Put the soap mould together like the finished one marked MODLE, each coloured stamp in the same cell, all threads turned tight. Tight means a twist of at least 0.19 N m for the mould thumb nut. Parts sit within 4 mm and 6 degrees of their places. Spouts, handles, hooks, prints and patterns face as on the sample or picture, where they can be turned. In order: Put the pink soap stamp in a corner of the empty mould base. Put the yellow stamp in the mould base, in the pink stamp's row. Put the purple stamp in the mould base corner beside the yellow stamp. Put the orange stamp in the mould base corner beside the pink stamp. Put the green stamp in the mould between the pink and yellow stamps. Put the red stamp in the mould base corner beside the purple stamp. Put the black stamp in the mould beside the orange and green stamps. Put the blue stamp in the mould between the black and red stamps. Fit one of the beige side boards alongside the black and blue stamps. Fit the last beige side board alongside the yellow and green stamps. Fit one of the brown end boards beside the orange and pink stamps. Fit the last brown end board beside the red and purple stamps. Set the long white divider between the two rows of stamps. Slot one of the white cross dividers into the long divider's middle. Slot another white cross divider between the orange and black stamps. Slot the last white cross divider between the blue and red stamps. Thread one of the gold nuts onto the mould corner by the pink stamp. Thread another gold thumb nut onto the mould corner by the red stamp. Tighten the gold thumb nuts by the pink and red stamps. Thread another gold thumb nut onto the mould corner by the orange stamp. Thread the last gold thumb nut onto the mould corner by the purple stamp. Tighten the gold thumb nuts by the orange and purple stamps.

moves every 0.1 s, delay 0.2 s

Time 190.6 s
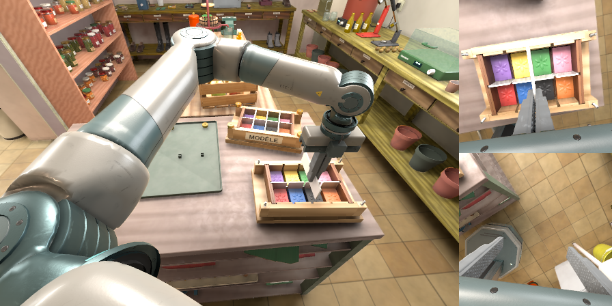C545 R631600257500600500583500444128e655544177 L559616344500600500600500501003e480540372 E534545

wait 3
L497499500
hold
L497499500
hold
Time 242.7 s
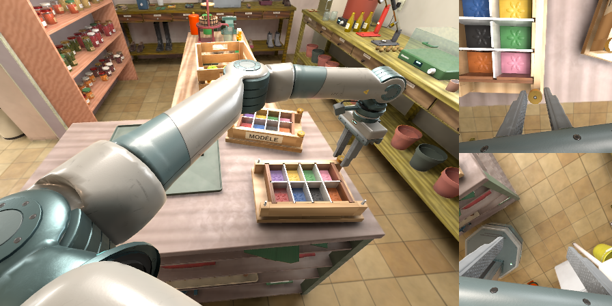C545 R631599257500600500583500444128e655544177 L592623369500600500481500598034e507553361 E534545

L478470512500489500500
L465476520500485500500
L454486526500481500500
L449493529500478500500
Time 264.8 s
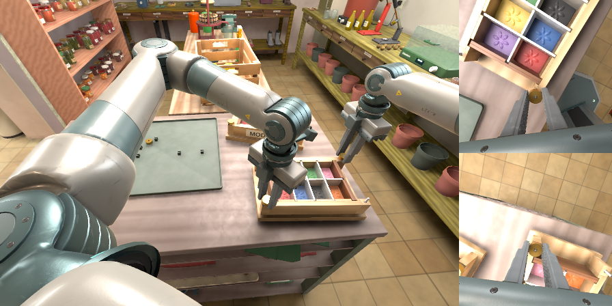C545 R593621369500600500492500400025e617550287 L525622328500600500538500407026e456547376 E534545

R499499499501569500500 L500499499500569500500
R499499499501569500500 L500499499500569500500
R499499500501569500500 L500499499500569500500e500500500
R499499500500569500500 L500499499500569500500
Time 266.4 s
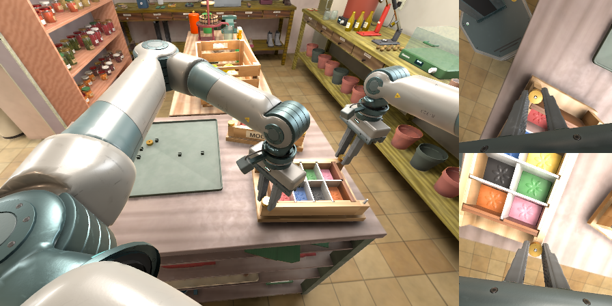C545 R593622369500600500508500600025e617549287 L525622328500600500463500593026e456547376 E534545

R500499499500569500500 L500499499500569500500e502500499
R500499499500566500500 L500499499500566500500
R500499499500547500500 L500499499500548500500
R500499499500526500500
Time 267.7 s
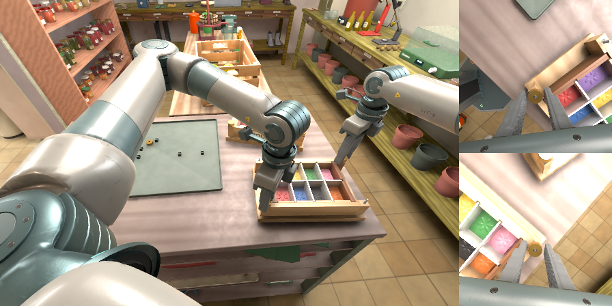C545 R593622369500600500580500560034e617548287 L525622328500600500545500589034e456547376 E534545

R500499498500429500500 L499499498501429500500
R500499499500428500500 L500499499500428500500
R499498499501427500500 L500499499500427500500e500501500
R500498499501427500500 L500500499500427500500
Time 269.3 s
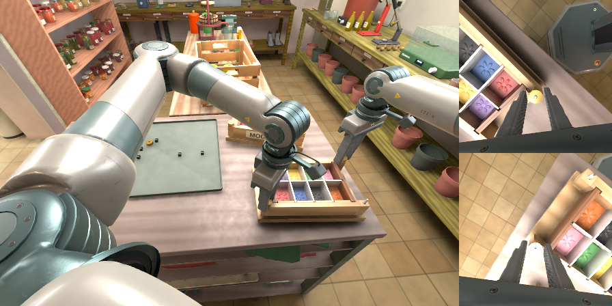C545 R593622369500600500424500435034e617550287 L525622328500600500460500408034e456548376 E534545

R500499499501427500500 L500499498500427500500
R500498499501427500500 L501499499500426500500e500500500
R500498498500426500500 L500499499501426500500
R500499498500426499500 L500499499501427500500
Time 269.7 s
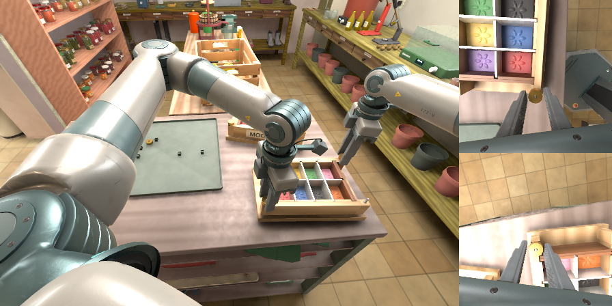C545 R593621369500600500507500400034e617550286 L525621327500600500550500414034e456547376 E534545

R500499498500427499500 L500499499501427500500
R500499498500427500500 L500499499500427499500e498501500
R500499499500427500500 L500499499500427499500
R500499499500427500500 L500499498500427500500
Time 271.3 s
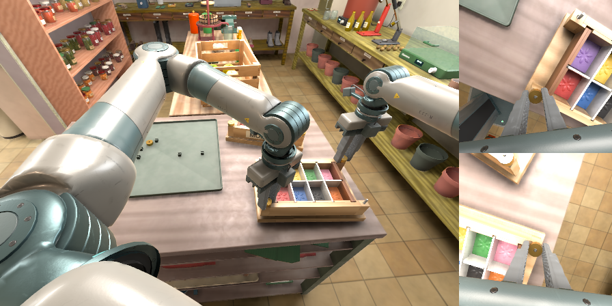C545 R593622369500600500598500520027e617551286 L525622328500600500579500561024e456549376 E534545

L500499499500500500496
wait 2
R500499498500522500500 L500499499501522500500
R500499498500544500500 L500499499501544500500
R500499498500561500500 L500499499501562500500
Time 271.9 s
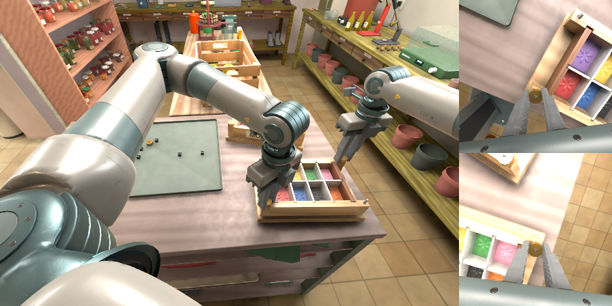C545 R593622369500600500599500516027e617551286 L525622328500600500582500558023e456549376 E534545

R499499498500567500500 L500499499500567500500e501498499
R499499498500569500500e497502503 L500499499500568500500
R499499498500569500500 L500499499500569500500
R499499498500569500500 L500499499501569500500
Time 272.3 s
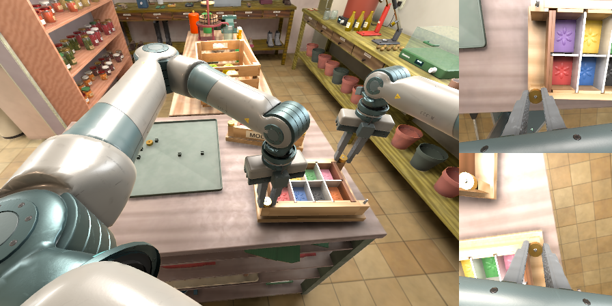C545 R593621369500600501585500447027e617551286 L525621328500600500599500489023e456547376 E534545

R499499498500569500500 L500499499501569500500
R499499499500569501500 L500499499500569500500
R499499499500569501500 L500499499500569500500e500500500
R499499499500569501500 L500499499500569500500
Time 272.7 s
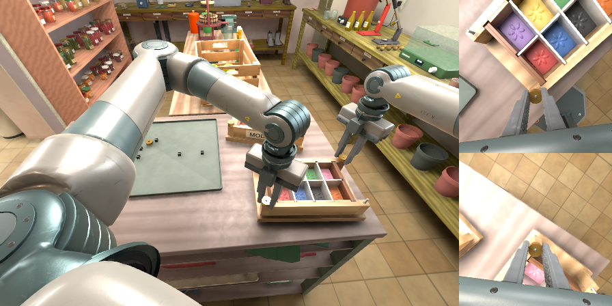C545 R593622369501600500522500402027e617551286 L525622328500600500563500422023e456548376 E534545

R499499499500569501500 L500499499500569500500
R499499499500570501500 L500499499500569500500
R499499499500570501500 L500499499500569500500e499498500
R499499500500569501500e497500502 L500499499500569500500
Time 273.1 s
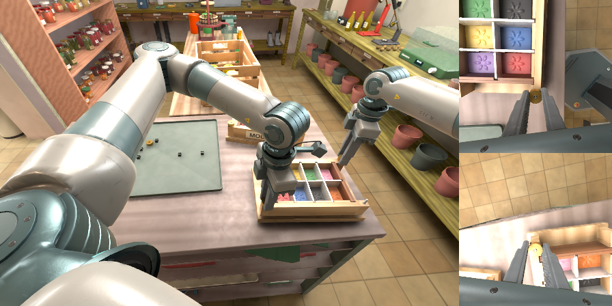C545 R593622369500600500455500411027e617551287 L525623328500600500499500400023e456549376 E534545

R499499500500569500500 L500499499500569500500
R499499500500569500500 L500499499500569500500
R499499500500569500500 L500499499500569500500
R499499500501569500500 L500499499500569500500
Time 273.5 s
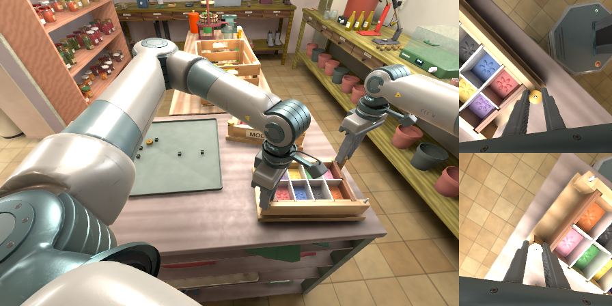C545 R593622369500600500402500478027e617550287 L525622328500600500422500437023e456547376 E534545

R499499500501569500500 L500499499500569500500
R500499500501569500500 L500499499500569500500e500498500
R500499500501569500500 L500499499500569500500
R500499500501569500500 L500499499500569500500
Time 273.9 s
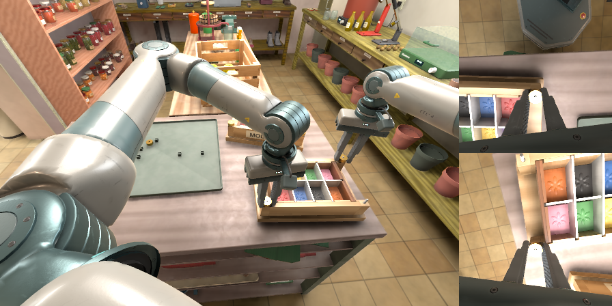C545 R593622369500600500411500545027e617550287 L525622328500600500400500501023e456548376 E534545

R500499500500569500500 L500499499500569500500
R500499500500569500500 L500499499500569500500e500500500
R500499500500570500500e497497501 L500499499500570500500
R499499499500570500500 L500499499500570500500
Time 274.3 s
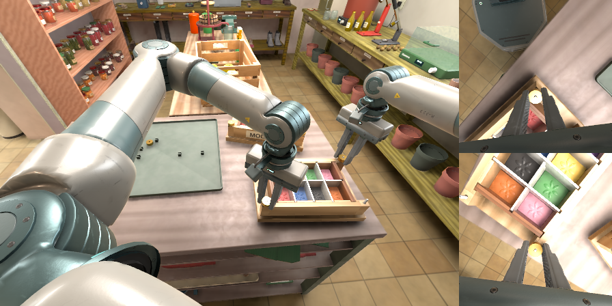C545 R593622369500600500478500598027e617550287 L525622328500600500437500577023e456547376 E534545

R499499499500570500500 L500499499500571500500
R499499499500569500496 L500499499500571500496e501500500
R499499499500566500496 L499500499500567500500
R499499499500548500500 L500500499500549500500
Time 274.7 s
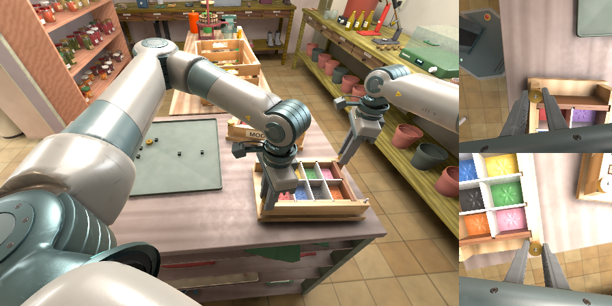C545 R593621369500600500554500584026e617547287 L525622328500600500510500600027e456547376 E534545

R500499499500527500500
R500499498500511500506 L500499499500510500496
hold
hold
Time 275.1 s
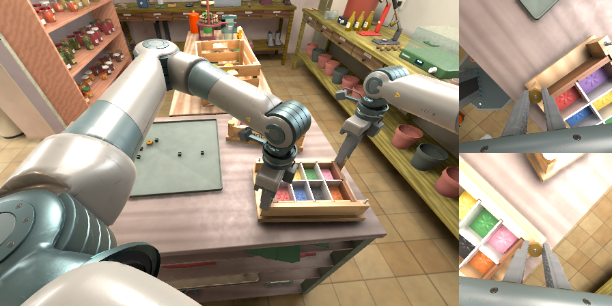C545 R593622369500600500583500556027e616547287 L525622328500600500549500587024e457547376 E534545

R500499498500500500506
hold
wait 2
R500499498500493500510 L500499499500498500510
R500499498500483500508 L500499499501491500500
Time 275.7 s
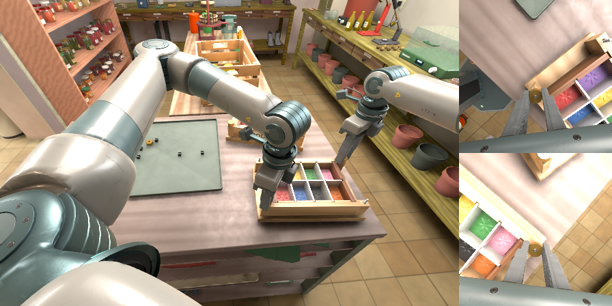C545 R593622369500600500584500555027e617547287 L525622327500600500550500587024e456547376 E534545

R500499499500463500500 L500499499501472500500e499499501
R500499499500446500500 L500499499500453500500
R500499499500433500500 L500499499500438499500
R500499499500429500500 L500500498500432500500e498501501
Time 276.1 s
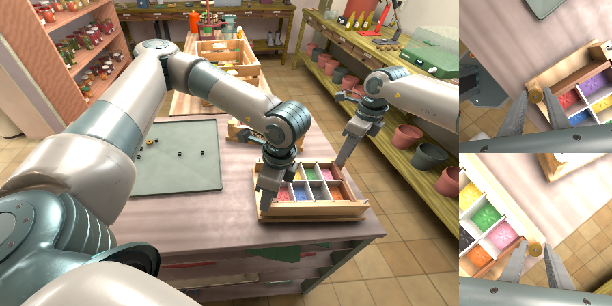C545 R593622369500600500561500579035e617548287 L525622328500600500527500596034e456547376 E534545

R500499499501427500500 L500500498500430500500
R500499499501427500500 L500499498500429500500
R500499498501426500500 L500499499500429500500e499501500
R500499498500427500500 L500499499500429500500
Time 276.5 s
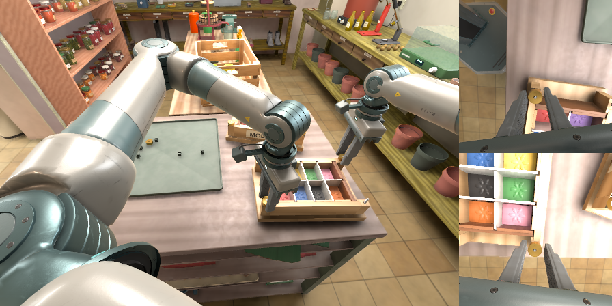C545 R593622369500600500484500599035e617548287 L525622328500600500451500587034e456547376 E534545

R500499498500427500500 L500499499500430500500
R500499499500427500500 L500499499500430500500
R500499499501426500500 L500499498500430500500e500502500
R499499499501426500500 L500499498500429500500
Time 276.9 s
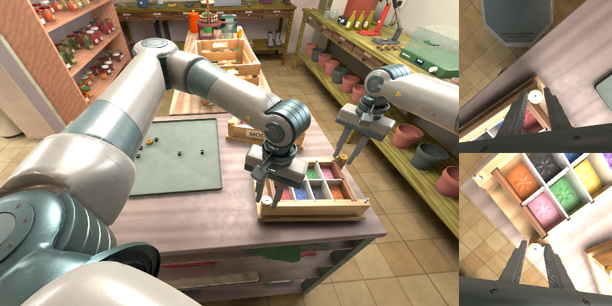C545 R593621369500600500411500546035e617549287 L525621328500600500401500516034e456547376 E534545

R500499498501427500500 L500499499500429500500
R500499498500427500500 L500499499500429500500e499500500
R500499498500427500500 L500499499500430500500
R500499499500427500500 L500499499501430500500
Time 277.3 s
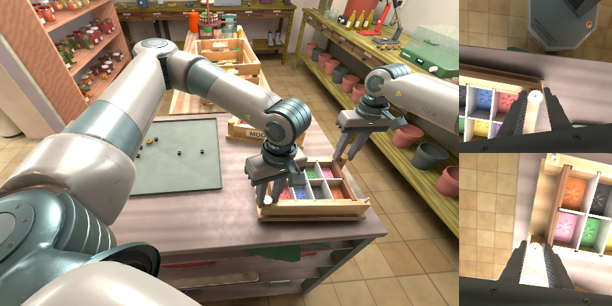C545 R593621369500600500403500474035e617549286 L525621328500600500415500448034e456547376 E534545

R500498499500427500500 L500499498500430500500
R500498499501427500500 L500500498500429500500e500500500
R500499498501426500500 L500499499500429500500
R500499498501426500500 L500499499501429500500
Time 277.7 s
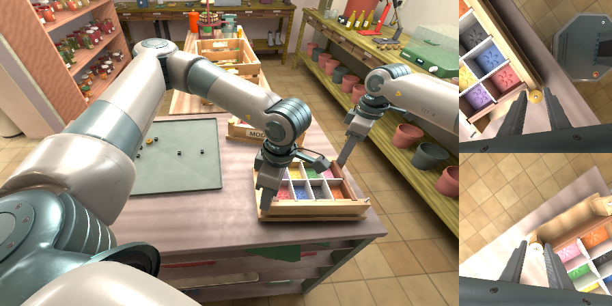C545 R593621369500600500454500411035e617550287 L525621328500600500478500402034e456547376 E534545

R500499498500426500500 L500499498501430500500
R500499499500427499500 L500499498500430500500
R500499499500427499500 L500499499500430500500e500501500
R500499499500427500500 L500499499500429500500
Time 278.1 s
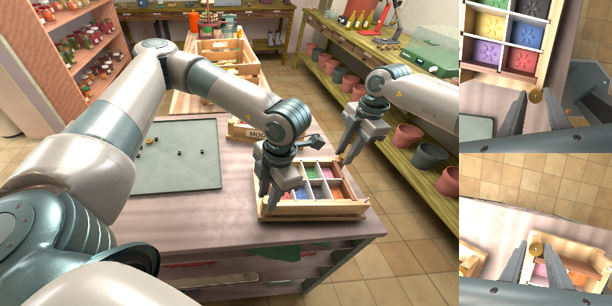C545 R593621369500600500535500406035e617550286 L525621327500600500555500416034e456547376 E534545

R500499498500427500500 L500499499501429500500
R500500498500430500500 L500500498501433500500
R500499498500450500500 L500499499501452500500e501502500
R500499499500472500500 L500499499500474500500
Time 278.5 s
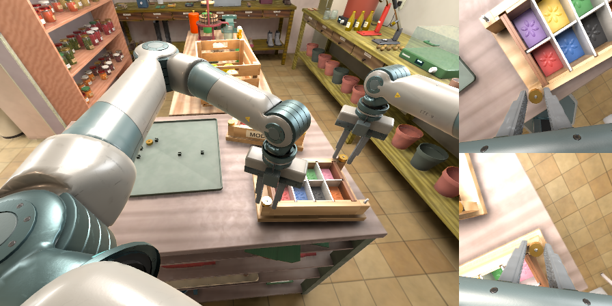C545 R593622369500600500593500463035e617551287 L525622328500600500598500481034e456548376 E534545

hold
R500499498500498500496 L500499499500498500496
hold
L500499498500500500496
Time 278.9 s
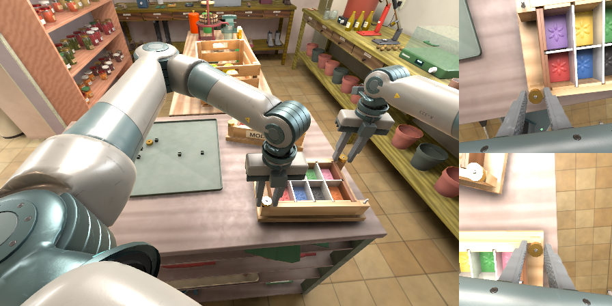C545 R593622369500600500599500486031e617551287 L525622328500600500600500504030e456549376 E534545

R500499499501500500496
R500499499 L500499498500500500496
R500499499500500500496
R500499499500500500500 L500499499500500500496
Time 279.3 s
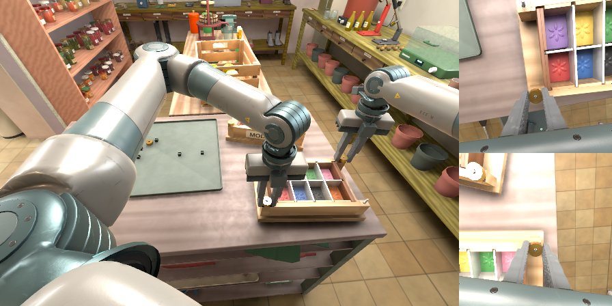C545 R593622369500600500599500486027e617551286 L525622328500600500600500504024e456549376 E534545

R499499499500500500496
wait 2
R500499499500523500500 L500500499500523500500
R500499499500546500500 L500500499500546500500e500499500
R500499498500566500500 L500500499500566500500
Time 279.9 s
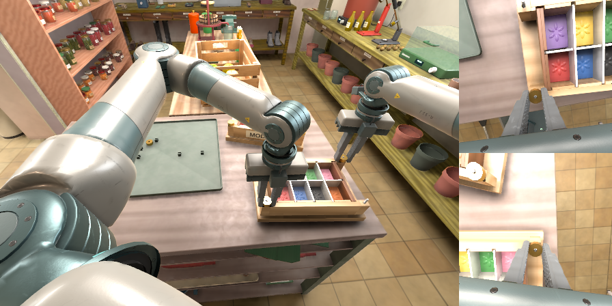C545 R593622369500600500599500486026e617551287 L525622328500600500600500504023e456549376 E534545

R499499498500573500506 L500499498500573500496
R499499498500574500500 L500499498500575500500e500499500
R499499498500574500506 L500499499500575500500
R499499499500573500506 L500499499500575500500
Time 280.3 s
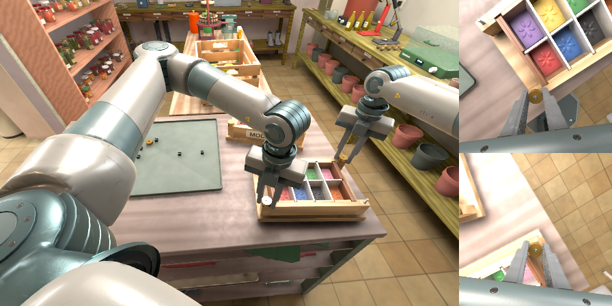C545 R593622369500600500558500419025e617551287 L525622328500600500573500431026e456548376 E534545

R499499499500570501506e497498502 L500499499500570500496e500499500
R499499499500552500500 L499499499500551500496
L500499499500529500500
R499499499500511500500 L500499499
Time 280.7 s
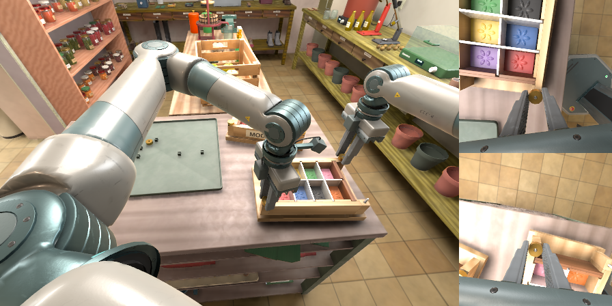C545 R593622369500600500493500400027e617550287 L525622328500600500511500401027e456547376 E534545

R500499499500503500506
hold
hold
R500499499501500500506
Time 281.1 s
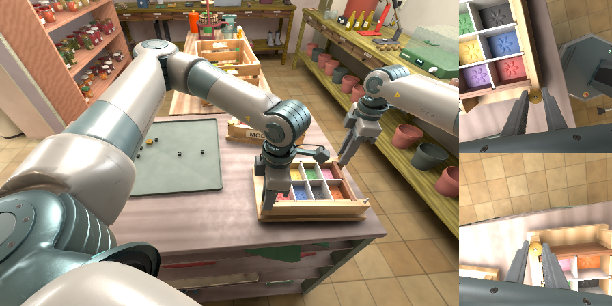C545 R593622369500600500476500403025e617550287 L525622328500600500494500400026e456547376 E534545

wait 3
R500499499500523500500
R500499499500546500500
R500499499500565500500
R500499499500572500500
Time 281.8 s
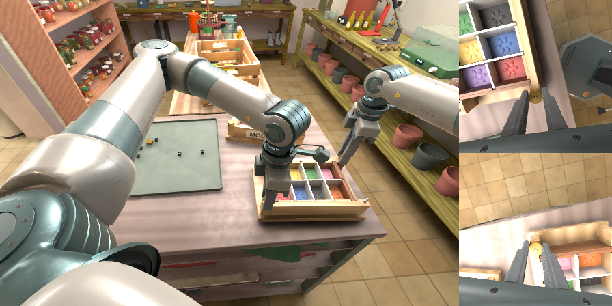C545 R593622369500600500458500409025e617550287 L525622328500600500494500400026e456547376 E534545

R500499499500574500506
R500499498500575500506
R500499498500575500500
R500499498500570500506
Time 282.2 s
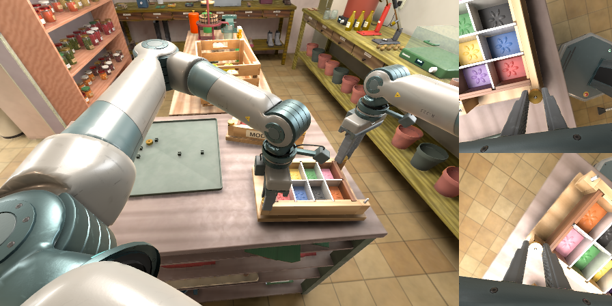C545 R593622369500600500405500468026e617549287 L525622328500600500494500400026e456547376 E534545

R500499498500550500506
R499499498500528500506
R499499499500512500500
hold
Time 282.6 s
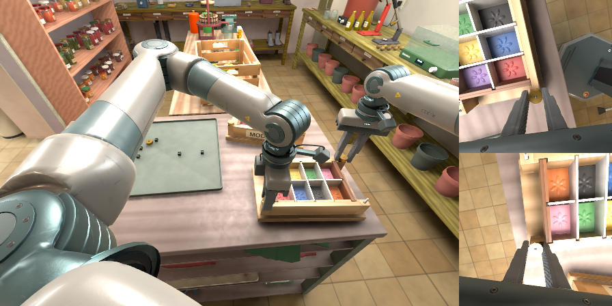C545 R593622369500600500405500531027e617549287 L525622328500600500494500400026e456547376 E534545

hold
hold
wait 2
R499499499500501500510 L500499499500500500510
R499499499500501500508 L500499499500500500508
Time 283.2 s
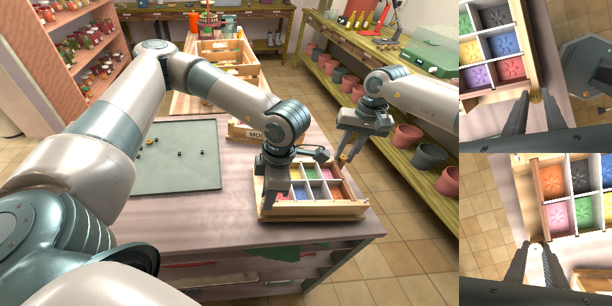C545 R593622369500600500406500533027e617549287 L525622328500600500494500400026e456547376 E534545

hold
hold
R501495498 L500496498
R501489498 L500490498
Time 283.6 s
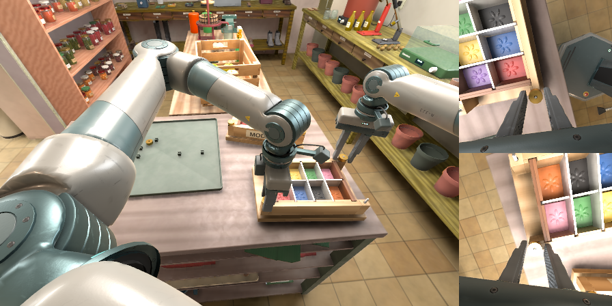C545 R593622369500600500406500533035e617549287 L525622328500600500494500400034e456547376 E534545

R502477497500498500500 L498478500501498500500
R504464496500496500500 L493464504501496500500
R510461492500492500500 L481460513500493500500
R520469487500487500500 L465467524500489500500
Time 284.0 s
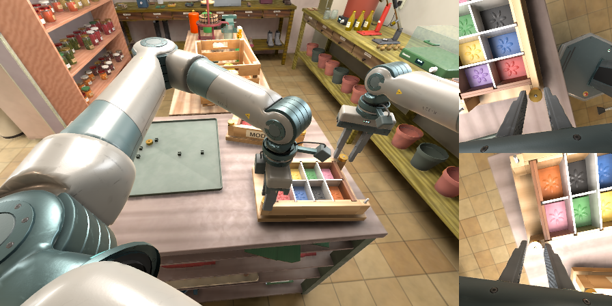C545 R593618369500600500405500533035e617546286 L524618328500600500495500400034e455544375 E534545

R528482482500483500500 L452479534500486500500e429491493
R534491479500479500500 L444490540500483500500
R536495477500477500500 L442495542500482500508
R538497476500476500500 L441499541500481501500
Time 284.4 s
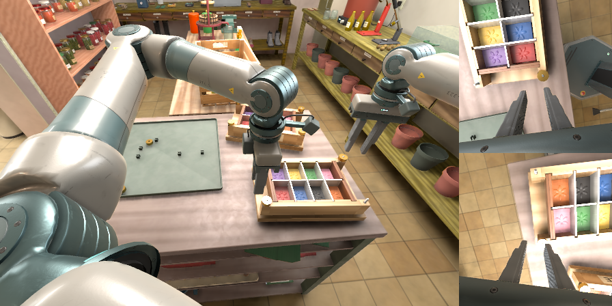C545 R600608365501600500402501518035e623542281 L513608336500600500507500400034e434539374 E534545

R538497476500476501500 L441499542500481501500
R539497476500476501500 L441499542500481501500
R539497476500475500500 L441499542501481501500e434508469
R538497477500475500500 L441499542501481501500e439506467
